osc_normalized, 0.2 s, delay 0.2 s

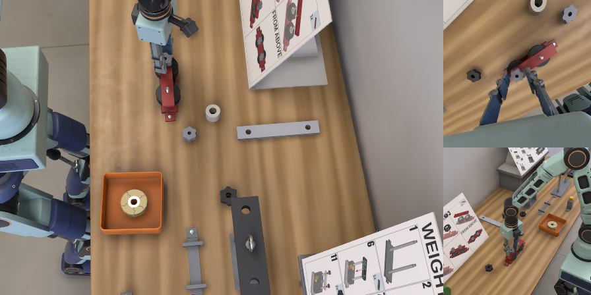R 373 140 74, 1 0 -100, -34 -94 0, 43. Base. Camera 426 -569 1183, 5 39 -92, 100 -10 1

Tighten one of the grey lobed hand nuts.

[0.002, 0.000, 0.000, -0.003, -0.004, 0.613, 0.38, 0.000, 0.000, 0.000]
